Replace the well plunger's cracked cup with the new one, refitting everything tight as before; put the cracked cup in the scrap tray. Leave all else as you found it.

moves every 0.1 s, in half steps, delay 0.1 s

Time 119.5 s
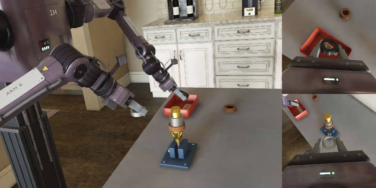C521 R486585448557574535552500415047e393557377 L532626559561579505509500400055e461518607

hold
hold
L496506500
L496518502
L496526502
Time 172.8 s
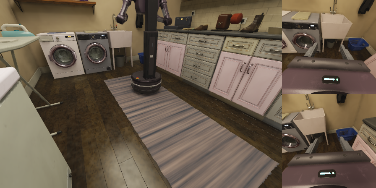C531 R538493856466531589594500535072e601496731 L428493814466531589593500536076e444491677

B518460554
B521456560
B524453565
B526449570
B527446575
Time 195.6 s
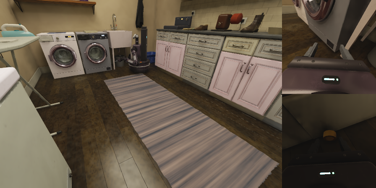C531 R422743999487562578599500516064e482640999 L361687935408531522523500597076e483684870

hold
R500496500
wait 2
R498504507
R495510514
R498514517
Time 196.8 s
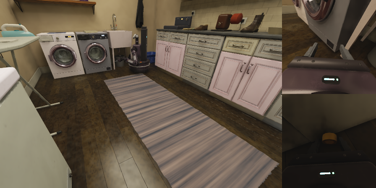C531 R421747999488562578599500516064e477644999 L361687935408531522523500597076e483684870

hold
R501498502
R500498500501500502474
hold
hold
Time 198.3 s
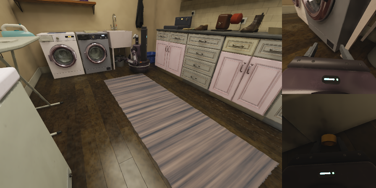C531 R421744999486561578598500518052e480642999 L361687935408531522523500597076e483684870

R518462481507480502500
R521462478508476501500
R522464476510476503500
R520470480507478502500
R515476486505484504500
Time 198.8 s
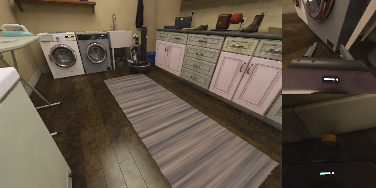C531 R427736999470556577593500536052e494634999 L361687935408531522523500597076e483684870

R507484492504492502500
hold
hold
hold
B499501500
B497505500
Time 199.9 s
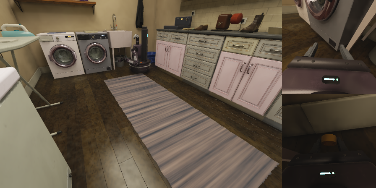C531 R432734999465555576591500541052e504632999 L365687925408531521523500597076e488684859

B472536500
B469540500
B466543500
B464547500
B462550501
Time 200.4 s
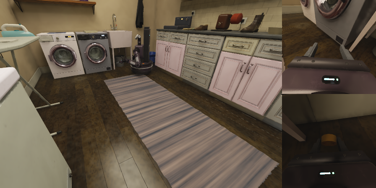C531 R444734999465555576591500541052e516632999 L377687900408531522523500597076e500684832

B459552503
B456554503
B457556499
B458556499
B458555500
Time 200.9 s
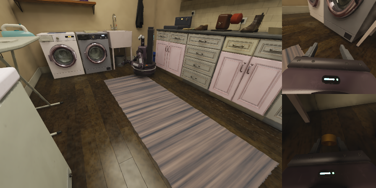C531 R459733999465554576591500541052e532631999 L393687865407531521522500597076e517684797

B458554500
B459553499
B459553500
B461552502
B465548502
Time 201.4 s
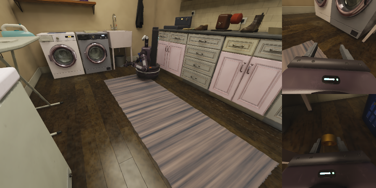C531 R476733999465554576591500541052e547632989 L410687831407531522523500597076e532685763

B467544500
B469540500
B472536500
B475531499
B479527499
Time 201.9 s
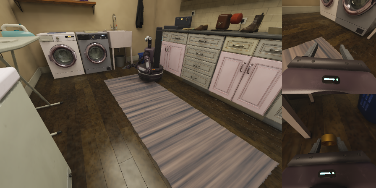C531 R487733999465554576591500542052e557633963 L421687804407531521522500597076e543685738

B482522500
B486517500
B490512499
B495506500
hold
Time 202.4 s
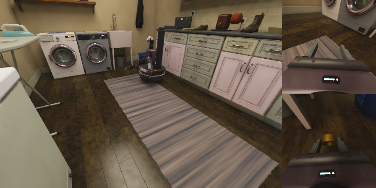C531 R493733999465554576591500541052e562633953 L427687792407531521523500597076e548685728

hold
hold
hold
hold
R500498500 L499500498
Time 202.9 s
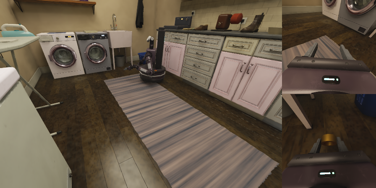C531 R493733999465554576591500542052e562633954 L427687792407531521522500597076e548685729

R500492500e513484500 L499496498e505488496
R498486501e510476500 L498488501e506480498
R497480500e510472500 L498482501e506472498
R499476498e513466500 L499478498e508468497
R500468500e511460501 L499472498e506462495
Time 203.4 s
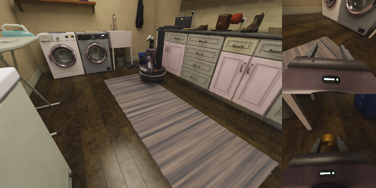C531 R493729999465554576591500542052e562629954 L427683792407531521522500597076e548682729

R501462502e513454500 L500464500e505458496
R498456501e516450501 L498458501e505456496
R499452498e518448501 L497454500e505456496
R499454498e520448500 L499456498e505456496
R498460501e516452501 L499462498e506456495
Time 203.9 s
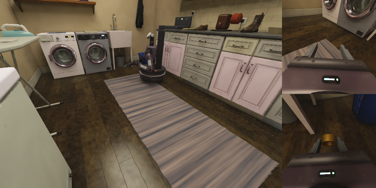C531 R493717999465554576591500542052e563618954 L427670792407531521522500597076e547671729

R501464502e513454500 L497466500e506456495
R498460501e516452501 L497464500e508456497
R498460501e516452501 L500462500e509456495
R500464500e513454500 L500466500e509456495
R500462500e514454499 L499466498e509456495
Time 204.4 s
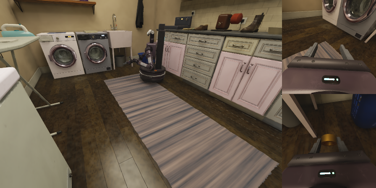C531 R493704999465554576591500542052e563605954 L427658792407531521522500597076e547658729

R498462501e514454499 L499466498e509456495
R498464501e513456500 L497466500e509456495
R497462500e516454501 L497464500e509456495
R499462498e516452501 L499464498e509456495
R500462500e516454501 L499466498e509456495
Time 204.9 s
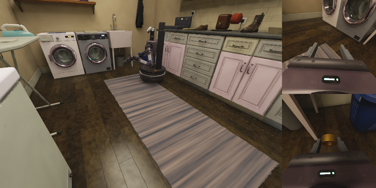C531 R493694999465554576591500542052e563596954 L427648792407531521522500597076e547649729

R498464501e516454501 L497466500e509456495
R498464501e514454499 L498466501e509454495
R499460498e517452499 L500462500e511454494
R500464500e516452501 L499466498e512454496
R498462501e516452501 L497466500e512454496
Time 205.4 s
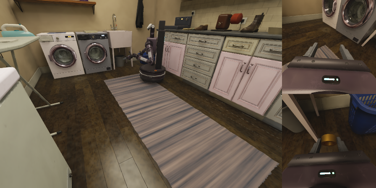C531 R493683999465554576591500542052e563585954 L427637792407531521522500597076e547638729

R498462501e516450501 L497464500e512454496
R499462498e516450501 L499464498e511454494
R497460500e518452501 L499464498e511454494
R497460500e518452501 L497464500e511454494
R500464500e516452501 L497464500e512454496
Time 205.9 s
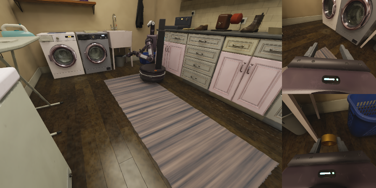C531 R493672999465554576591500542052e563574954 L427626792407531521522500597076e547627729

R500462500e517452499 L497464500e514454495
R498458501e518450501 L499462498e512452493
R498462501e517452499 L499464498e512452493
R497464500e516452501 L497466500e514452495
R499460498e518448501 L497462500e514452495
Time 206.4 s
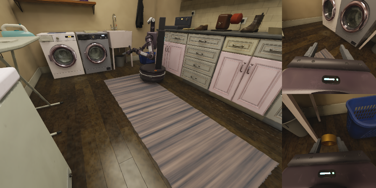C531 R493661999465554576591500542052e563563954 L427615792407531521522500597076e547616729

R497458500e518448501 L499462498e514452495
R498462501e517452499 L499464498e515454493
R498462501e520452500 L497464500e512454493
R499462498e520452500 L497464500e512454493
R499464498e518452501 L497466500e515454493
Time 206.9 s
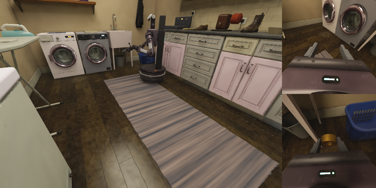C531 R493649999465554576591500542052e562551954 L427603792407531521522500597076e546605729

R498464501e517452499 L496466498e515452493
R498462501e518450501 L496464498e515452493
R497462500e520450500 L499464498e515452493
R497464500e518454501 L499468498e518452494
R498470501e513454500 L497474500e518452494
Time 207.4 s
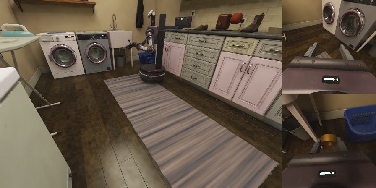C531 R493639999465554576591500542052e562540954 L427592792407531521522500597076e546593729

R497478500e510460500 L497480500e518456494
R497484500e516470501 L497484500e518468494
R500490500e520478500 L497490500e518480494
R498494501
hold
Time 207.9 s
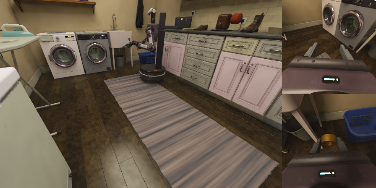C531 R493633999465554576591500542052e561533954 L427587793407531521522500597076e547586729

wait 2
R497498500
R497494500 L499498498
R498488501e520478500 L499490498e517478492
R498482501e518468501 L497484500e517468492
R497476500e517462499 L496480498e517464492
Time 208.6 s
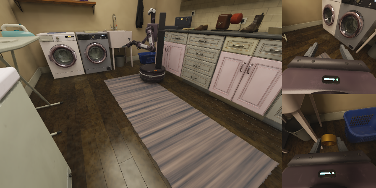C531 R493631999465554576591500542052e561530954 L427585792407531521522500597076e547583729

R497472500e518458501 L496474498e517460492
R497464500e521452501 L497466500e517454492
R500460500e523448500 L497460500e517450492
R500452500e526444500 L499456498e517450492
R498450501e530444500 L497452500e515450491
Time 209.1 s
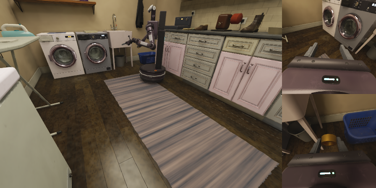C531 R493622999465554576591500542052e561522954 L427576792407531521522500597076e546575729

R497454500e527448499 L497456500e515450491
R497462500e521448501 L496462498e518450491
R497464500e520450500 L496466498e519450493
R499460498e523448500 L496462498e519450493
R497460500e521448501 L497464500e519450493
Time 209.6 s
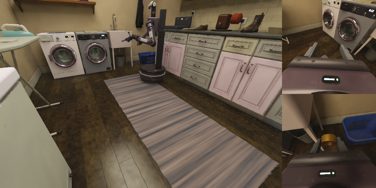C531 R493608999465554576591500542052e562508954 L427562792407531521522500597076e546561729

R497462500e520450500 L497464500e519450493
R497462500e523448500 L497464500e520450490
R497462500e523448500 L497464500e520450490
R497460500e523448500 L498462497e521450491
R498462501e523450500 L498464497e521450491
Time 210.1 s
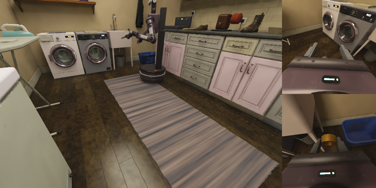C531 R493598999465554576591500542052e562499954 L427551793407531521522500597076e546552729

R498464501e523450500 L497466500e521450491
R497460500e526448500 L496464498e519450493
R497460500e526448500 L496462498e521450491
R497462500e523450500 L497464500e521450491
R497464500e523450500 L497466500e521450491
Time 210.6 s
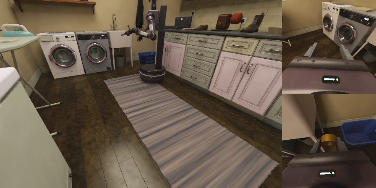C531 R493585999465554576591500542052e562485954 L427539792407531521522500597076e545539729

R497464500e523450500 L496468498e523450490
R497462500e526448500 L496464498e523450490
R497462500e526450500 L496464498e523450490
R498464501e524450499 L496466498e523450490
R498462501e526448500 L497464500e523450490
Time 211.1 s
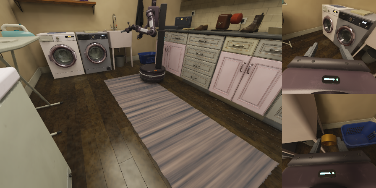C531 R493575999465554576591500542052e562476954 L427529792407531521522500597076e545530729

R497462500e526450500 L497464500e523450490
R497462500e526450500 L496464498e523450490
R497464500e523450500 L496468498e525450490
R497464500e523450500 L496468498e525448490
R496462501e526448500 L496464498e524448489
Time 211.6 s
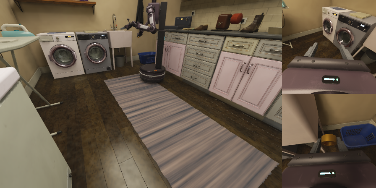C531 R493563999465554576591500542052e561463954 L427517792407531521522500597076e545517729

R496462501e526448500 L497464500e524448489
R497462500e526448500 L497464500e525448490
R498460501e528446501 L496462498e525448490
R498460501e528448501 L496462498e524448489
R497462500e526448500 L496466498e524448489
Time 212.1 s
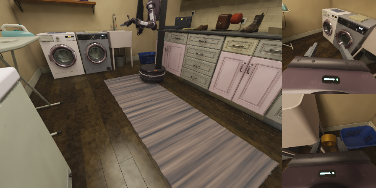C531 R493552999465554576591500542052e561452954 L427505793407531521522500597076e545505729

R497464500e526448500 L496466498e527448489
R496466501e526450500 L496466498e527448489
R497470500e523452500 L496472498e528448491
R497476500e520454500 L496480498e530450490
R497482500e523464500 L497486500e528462491
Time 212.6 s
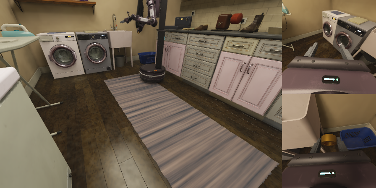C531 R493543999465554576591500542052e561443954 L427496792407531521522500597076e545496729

R494488499e526474500 L497492500e527474489
L496498498
hold
hold
R498500501
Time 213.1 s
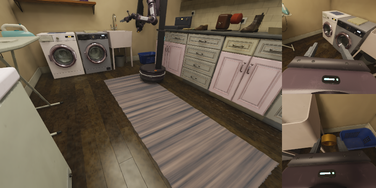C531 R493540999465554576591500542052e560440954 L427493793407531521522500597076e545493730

hold
hold
R496502498
R491504495
R485504487499500498500
R477506480
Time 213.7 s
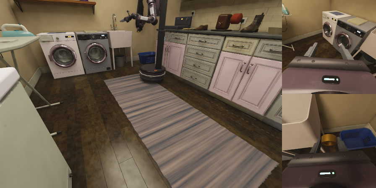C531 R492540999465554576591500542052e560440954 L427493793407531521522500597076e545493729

R468506472496500498500
R465508464495500496500
R458508459495500496500
R457510455493500498500e510502500
R455510451493502498500e510504500
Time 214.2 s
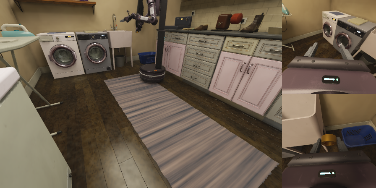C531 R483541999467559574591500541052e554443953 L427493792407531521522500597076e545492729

R455508449492502496500
R456508446492502496500
R457508445492504496500
R459508443491506495500
R459506443488506494500e498510497
